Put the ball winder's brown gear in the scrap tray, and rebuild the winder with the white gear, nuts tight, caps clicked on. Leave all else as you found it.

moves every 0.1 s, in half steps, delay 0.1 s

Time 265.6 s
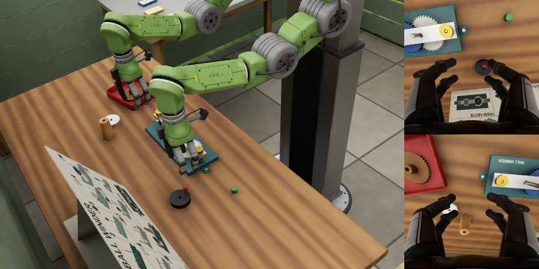C542 R419706529501600500575499434057t518463647i518536647m482536646r482464647e478659572 L464706450501600501548501412057t519536647i518464646m482464646r482536646e529652489

R404506520498434504500 L487540455498486500500
R429518513498450504500 L496564478498492500500
R461550508498470502500 L502554496
R484574504 L502524500
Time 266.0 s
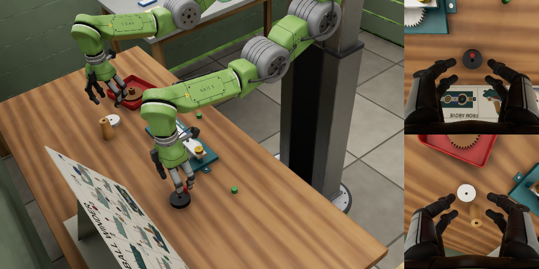C542 R402708532501600500595499468057t518463647i518536647m482536646r482464647e468654570 L462713442501600501556500417057t518536647i518464646m482464646r482536646e525652485

R500570502500498502500 L502504502
R504544500
R504518500
L502500502
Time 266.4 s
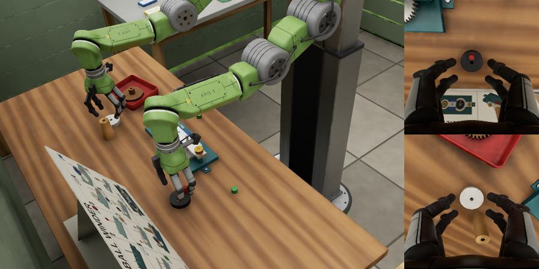C542 R399721532501600500596499473057t518463647i518536647m482536646r482464647e467656570 L462717442500600500557500418057t518536647i518464646m482464646r482536646e526653485

hold
hold
L502528502
L502558502
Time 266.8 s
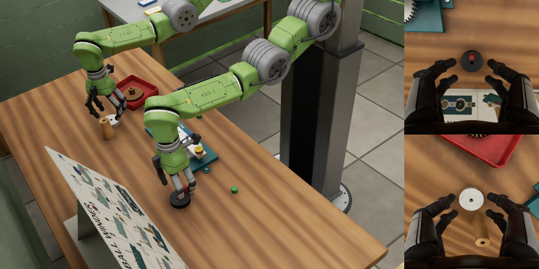C542 R399721532501600500596500473057t518463647i518536647m482536646r482464647e467657570 L462717442500600500557500418057t518536647i518464646m482464646r482536646e526653485

L502562502
R502500500 L502542500
L502520500
L504508502t500497500i500503500m500503500r500497500
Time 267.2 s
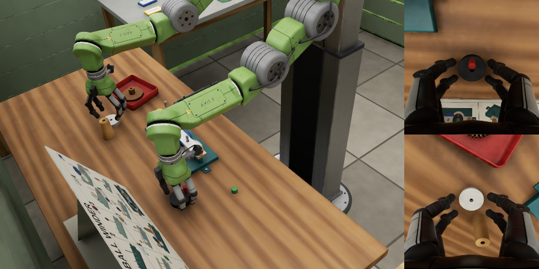C542 R399722532501600500596500473057t518463647i518536647m482536646r482464647e467657570 L461728442501600501556500417057t518536647i518464646m482464646r482536646e525655484

Lt500492500i500508500m500508500r500492500
Lt500488500i500512500m500512500r500488500
Lt500495500i500504500m500504500r500496500
Lt500495499i500507499m500507499r500493499
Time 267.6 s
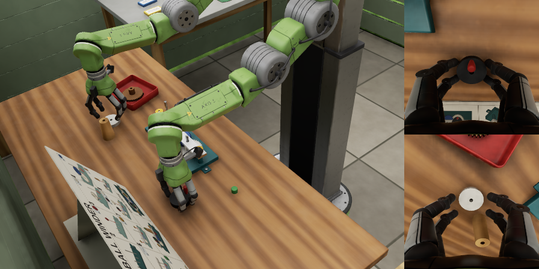C542 R399721532500600500596500473057t518463647i518536647m482536646r482464647e467657570 L462729442500600500557500418044t518529647i518470647m482470646r482530647e525655485

Lt500491497i500514496m500514496r500486496
Lt500486496i500521494m500521494r500479494
hold
L502494502t500487496
L502482502
L502460502
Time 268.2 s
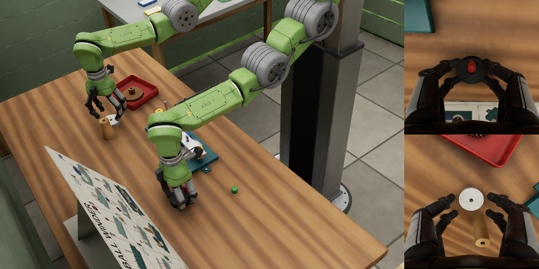C542 R399722532500600500596500473057t518463647i518536647m482536646r482464647e467657570 L462728442500600500557500417038t519527646i518473646m482473646r482527646e526655485

L502428500
L500404504
L504408518
L506430540
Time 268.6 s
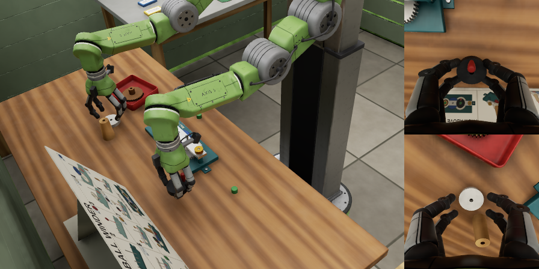C542 R399722532501600500596499473057t518463647i518536647m482536646r482464647e467657570 L462711443500600500557500418038t519527646i518473646m482473646r482527646e527652486

L511462571
L512484601e527520551
L516498621
L517498627
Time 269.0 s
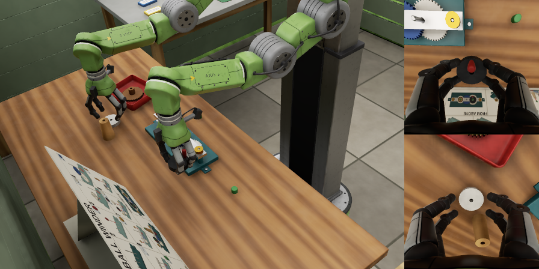C542 R399722532501600500596499473057t518463647i518536647m482536646r482464647e467657570 L464706458500600499557500418038t519527646i518473646m482473646r482527646e531653493

L517500625
L514500615
L511502589
L508500559
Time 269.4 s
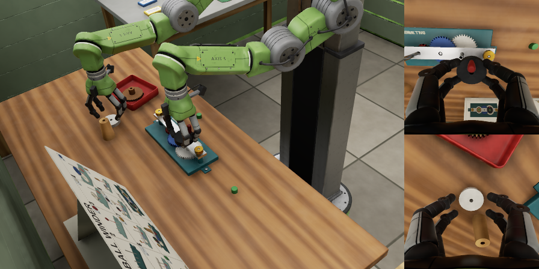C542 R399721532501600500596499473057t518463647i518536647m482536646r482464647e467657570 L467706483500600499557499417038t519527646i518473646m482473646r482527646e540657506

L505500530
L503500510
L502506502
L502510502
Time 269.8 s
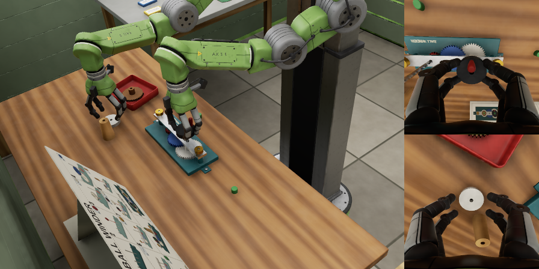C542 R399722532501600500596499473057t518463647i518536647m482536646r482464647e467657570 L467707487500600500557500418038t519527646i518473646m482473646r482527646e541657507

L502514502
L502514500
L504512500
L502510500
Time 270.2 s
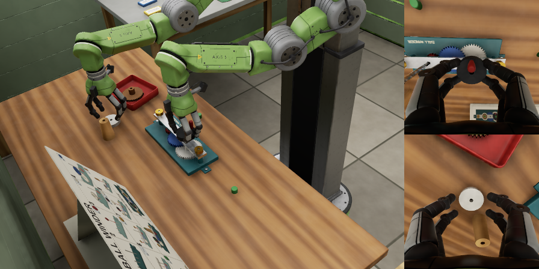C542 R399722532500600500596500473057t518463647i518536647m482536646r482464647e467657570 L467710487500600500557500418038t519527646i518473646m482473646r482527646e541658507

L502506502
hold
hold
hold
R502502500 L502506500
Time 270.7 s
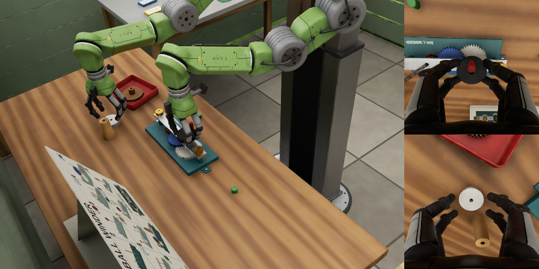C542 R399722532500600500596500473057t518463647i518536647m482536646r482464647e467657570 L467711487500600500557500418038t519527646i518473646m482473646r482527646e541658507

R500508500 L502516500
R500522500 L502520500
R500532500 L502518500
R502530502 L502512502
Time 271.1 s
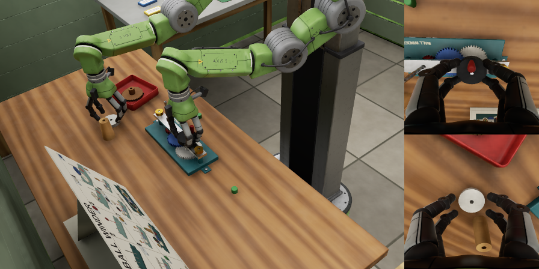C542 R399725532501600500596499473057t518463647i518536647m482536646r482464647e466657570 L467714487501600500556500417038t519527646i518473646m482473646r482527646e541659507

R502518502 Lt500491497i500514496m500514496r500485496
R504508502 Lt500497499i500505499m500505499r500495499
Rt500503500i500497500m500497500r500503500 Lt500501500i500499500m500499500r500501500
R502500500t500509500i500491500m500492500r500509500 Lt500501500i500499500m500499500r500501500
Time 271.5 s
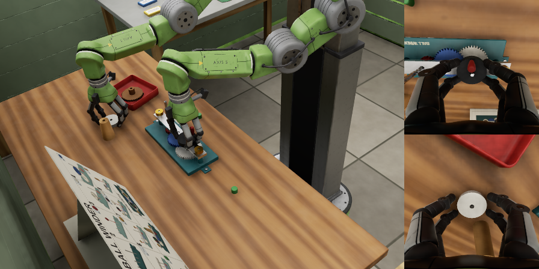C542 R399729532500600500596500473056t518464647i518536647m482536646r482463647e466658570 L467715487500600500557500418040t519528646i518472646m482472646r482529646e541660507

Rt500512500i500488500m500488500r500512500 Lt500501500i500498500m500498500r500501500
Rt500508500i500492500m500492500r500508500 L502500500t500502500i500498500m500498500r500502500
Rt500504499i500493499m500493499r500507499 L502496500t500506500i500494500m500494500r500506500
Rt500509497i500487496m500487496r500512496 L502478500t500507500i500492500m500491500r500508500
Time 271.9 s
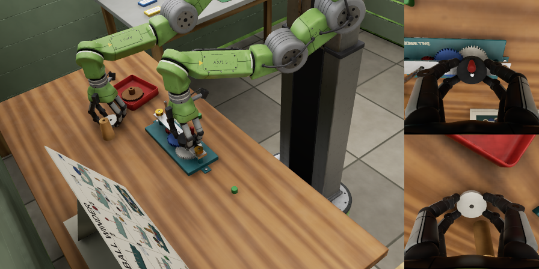C542 R399729532500600500596500473041t518472647i518528647m482529647r482471647e466657570 L467715487500600500557500417046t519531646i518469646m482470646r482531646e541660507

Rt500514495i500479493m500480494r500520494 L502454500m500493500
L502432502i500497500r500503500
R502496502i500481494r500518495 L504426500m500499500
R504482502 L511446487
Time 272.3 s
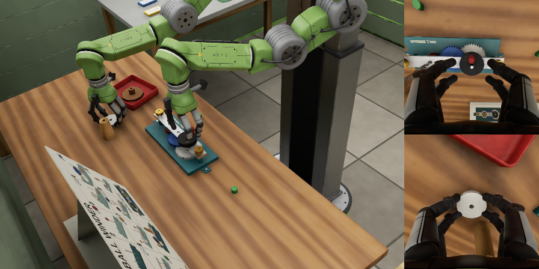C542 R399729532500600500596500473038t518473646i518527646m482527646r482473646e466657570 L467705487500600500557500418057t519536646i518463646m482463646r482537646e541657507

R502460500 L521474472
R502426500 L537492446
R502396500 L553498424e522514482
R502378500 L563498409
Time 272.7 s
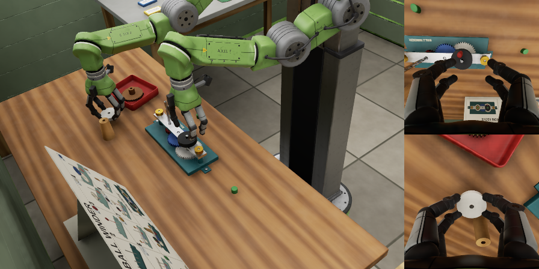C542 R399716532500600500596500473038t518473646i518527646m482527646r482473646e467656570 L474700477500600500557500418057t519536646i518463646m482463646r482537646e544655504

R506374497500500500500 L567500405
R517388494500506500500 L568500403
R537408486502512500500 L567500405
R566442473502524498500 L563498409
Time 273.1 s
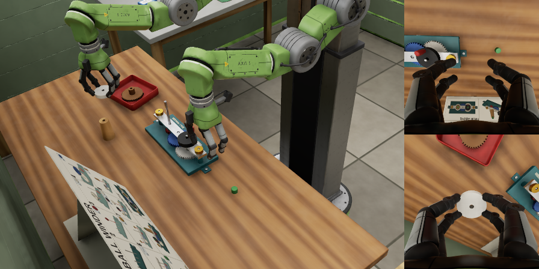C542 R402693531499600499595501469038t518473646i518527646m482527646r482473646e468650569 L487700458500600501557501418057t519536646i518463646m482463646r482537646e549656500

R594472458502534498500 L556504418
R612492452500542498500 L542524441
R617498450500544498500 L525550467
R619500450500544496500 L511572487
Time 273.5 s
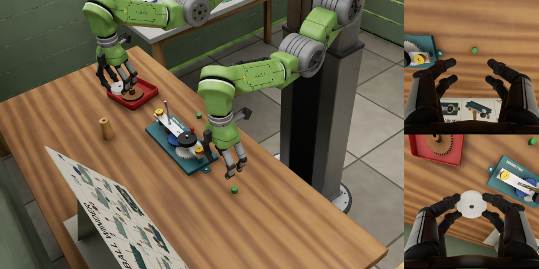C542 R423690522498600499584501445038t518473646i518527646m482527646r482473646e480653568 L495705445500600501556501417057t519536646i518463646m482463646r482537646e550659496

R617500450502544496500 L504578498
R614500452502544498500 L500556502
R606500455500540498500 L498526504
R583500467500530498500 L498506504
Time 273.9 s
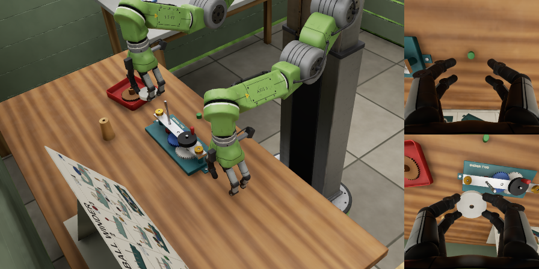C542 R445690511499600500563501423038t518473646i518527646m482527646r482473646e491655568 L496717444501600501557500417057t519536646i518463646m482463646r482537646e551663497

R554500478500520498500
R525502491
R510504499
R502508502
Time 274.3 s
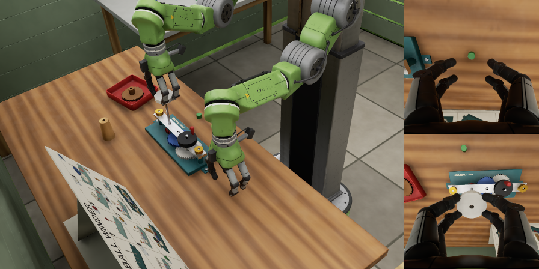C542 R453690508499600500556500417038t518473646i518527646m482527646r482473646e494656567 L496717444500600500557500418057t519536646i518463646m482463646r482537646e551664497

R500514502500500498500
R500516502
R500516502
Re509470513
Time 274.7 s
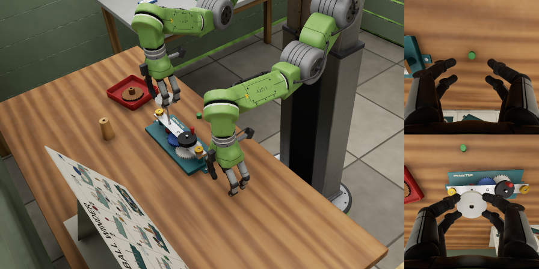C542 R452693508500600500556500417038t518473646i518527646m482527646r482473646e494657567 L496717444500600500557500418057t519536646i518463646m482463646r482537646e551664497

R502504504
hold
hold
R500498502
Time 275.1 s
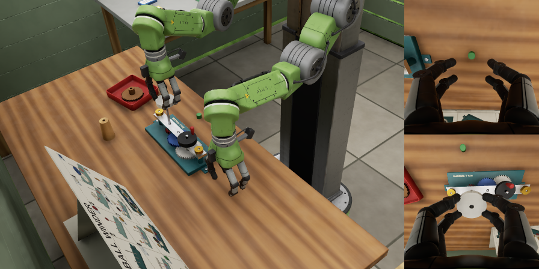C542 R453694508500600500556500417038t518473646i518527646m482527646r482473646e494658568 L496717444500600500557500418057t519536646i518463646m482463646r482537646e551664497

hold
R500500502
R502514502
R502534502e505518506
R502566502e507524513
R500586502
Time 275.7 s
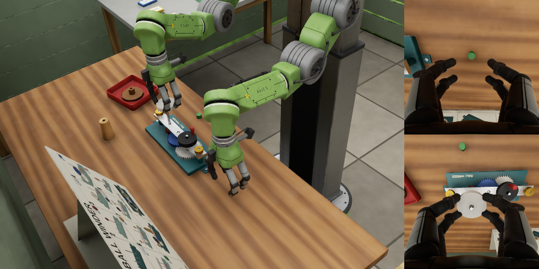C542 R453701508500600500556500417038t518473646i518527646m482527646r482473646e495661569 L496717444500600500557500417057t519536646i518463646m482463646r482537646e551664497

R500584502
R500562502
R502536504
R502514502t500510497i500486496m500486496r500513496
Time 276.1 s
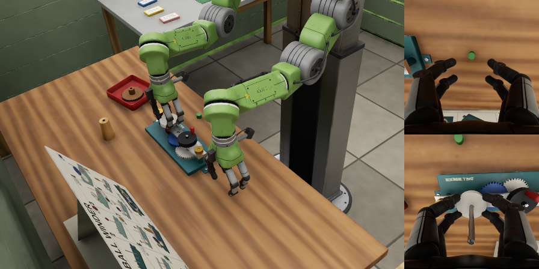C542 R452715508501600500556500417038t519473646i518527646m482527646r482473646e496667570 L496717444500600500557500417057t519536646i518463646m482463646r482537646e551664497

R500504502t500503499i500495499m500495499r500505499
Rt500499500i500501500m500501500r500499500
Rt500499500i500501500m500501500r500499500
Rt500498500i500502500m500502500r500498500
Rt500498500i500502500m500502500r500498500
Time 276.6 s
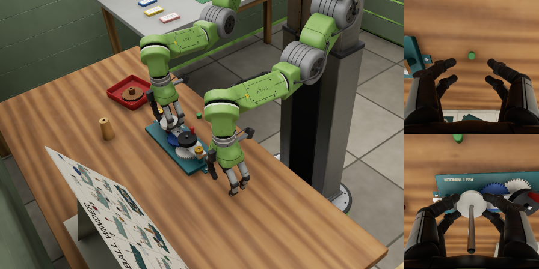C542 R452715508500600500556500417042t519471646i518529646m482529646r482471646e496667570 L496717444500600500557500418057t519536646i518463646m482463646r482537646e551664497

Rt500494500i500506500m500506500r500494500
Rt500494500i500509500m500508500r500492500
Rt500495500i500509500m500509500r500491500
Ri500508500r500493500
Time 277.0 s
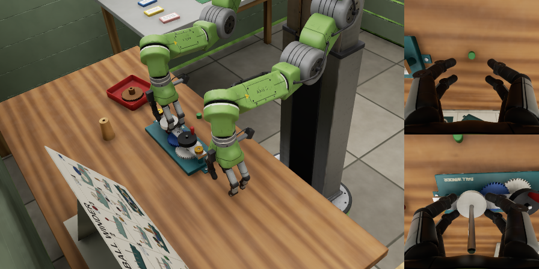C542 R452715508500600500556500417055t519465646i518536646m482536646r482464646e496667570 L496717444500600500557500418057t519536646i518463646m482463646r482537646e551664497

Rr500495500
Lt499506502i500495502m500495502r500505502
Rr500498501 Lt499518503i500482503m500483503r500517503
Ri500500501m500500501r500499501 Lt500529502i500471502m500471502r500529502
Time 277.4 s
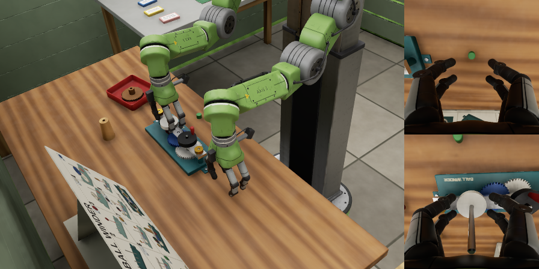C542 R452715508500600500556500417060t519464646i518540646m482539646r482460646e496667570 L496717444500600500557500418063t519540647i518461647m482461647r482540647e551664497

Ri500498500m500499500r500500501 Lt500528500i500469499m500469499r500531499
Ri500496500m500497500r500501501 Lt500519497i500479497m500478497r500522497
Ri500496500 Lt500510497
Rr500502500
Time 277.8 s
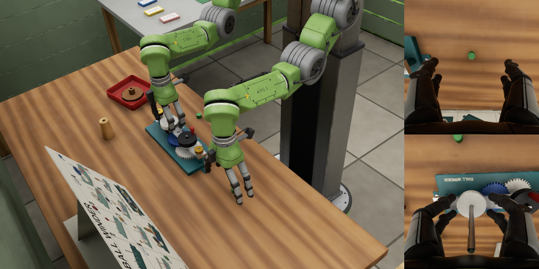C542 R452715508500600500556500417058t519464646i518538646m482537646r482461647e496667570 L496717444500600500557500418126t518572647i518428647m482427647r482573647e551664497

Rr500502500
Li500499500
R502498502r500503500 Lt500494500i500503500m500503500r500497500
R502484502 Lt500488500i500509500m500508500r500492500
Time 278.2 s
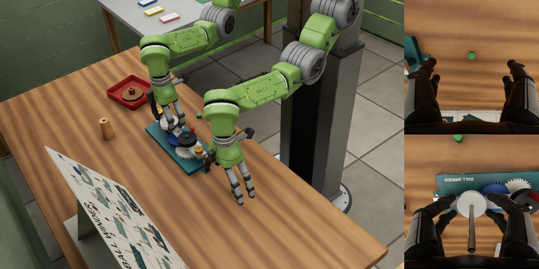C542 R452715508500600500556500417057t519464646i518537647m482537646r482462647e496667570 L496717444500600500557500418126t518573646i518427647m482427647r482573647e551664497

R502462502r500503500 Lt500487500i500512500m500512500r500488500
R500428502r500501500 Lt500490500i500511500m500511500r500489500
R500402502 Lt500494500i500511499m500511499r500489499
R502394502 Lt500496500i500511500m500511500r500489500
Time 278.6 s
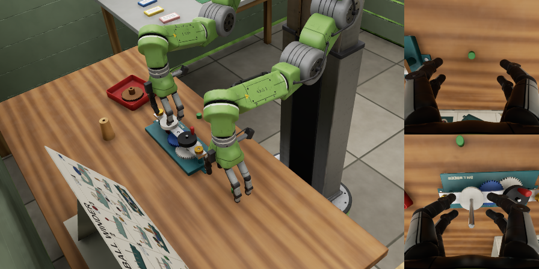C542 R452703508500600500556500417057t519464646i518536647m482537646r482464647e495662569 L496717444500600500557500418101t518558647i518441647m482441647r482559647e551664497

R498404502t500502500i500497500m500497500r500503500 Lt500496500i500511500m500511500r500489500
R484436504t500505500i500495500m500495500r500505500 L500500502t500495500i500512498m500512499r500488499
R462466506i500495500r500505500 Lt500493500i500512495m500512495r500488495
R431488509t500505500i500495500m500495500r500505500 Lt500492500i500512489m500512490r500488490
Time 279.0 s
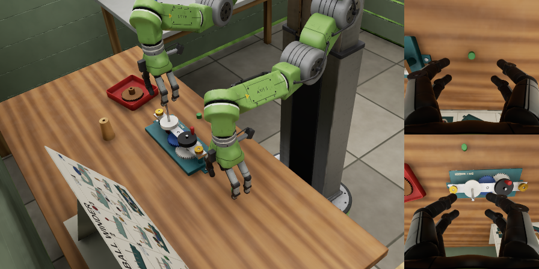C542 R449689509500600500556500417049t519468646i518533647m482533646r482467647e492653567 L496717444500600500557500418080t518552647i518456645m482456645r482544645e551664497

R401496512t500504500i500495500m500495500r500505500e452452487 Lt500491500i500513486m500513486r500487486e498502498
R383498516t500502500i500496499r500504499 Lt500491496i500511489m500511489r500488489
R377496515498500502500t500507499i500489498m500490498r500511498 Lt500491492i500511494m500511493r500489493
R375500517t500501500i500498500m500498500r500503500 Lt500491489i500510498m500510498r500490498
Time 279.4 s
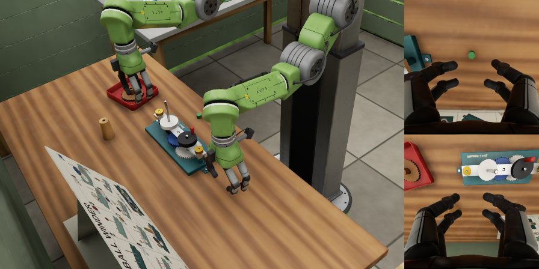C542 R427688511501600501557500418039t519472646i518527646m482527646r482473646e480645563 L496718444500600500557500417053t518540643i518471631m482471631r482529632e551664497

R377498515i500501500m500501500r500499500 Lt500488487i500506499m500506499r500494499
R389500513i500504501 Lt500490492i500505500m500505500r500495500
R407506512 Lt500492496i500504500m500505500r500495500
R441534510 L502504502t500494499i500504500
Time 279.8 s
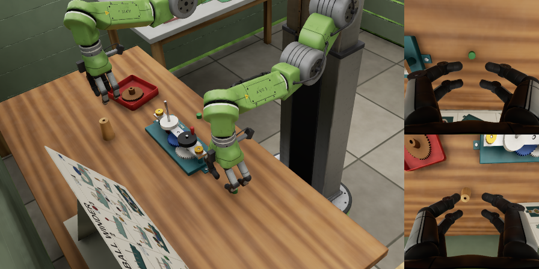C542 R404689513501600501557500418039t519472646i518527646m482528646r482473646e464638559 L496717444500600500557500418034t518528631i518478631m482478631r482522631e551664497

R473562507 L502512502t500495499
R492586503 L502524502t500493500
R500588500 L502532500t500497499i500502499m500502499r500497499
R504568500 L502530502t500496498i500506497m500507497r500493497
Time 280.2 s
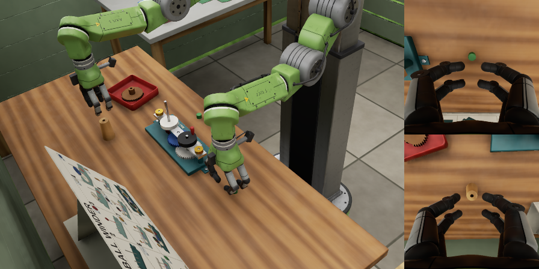C542 R400704514501600501557500418039t519472646i518527646m482528646r482473646e462643559 L496722444501600500557500418024t518521631i518481630m482481631r482519631e551666497

R504538500 L502520502t500501500i500501500m500500499r500500499
R502514500 L502508502t500499501i500498501m500498501r500502501
Lt500499501
Li500498501m500498501
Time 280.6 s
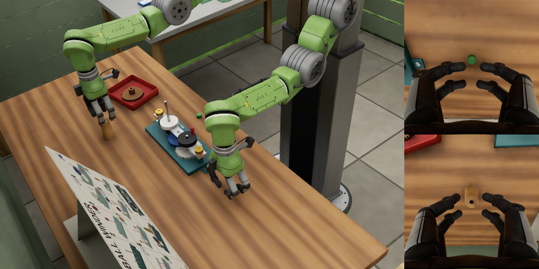C542 R400709514500600500557500418039t519472646i518527646m482528646r482473646e463645559 L496725444500600500557500418022t518520631i518482630m482482630r482518630e552666497

Lr500501500
R502502502
R502520502
R500542502
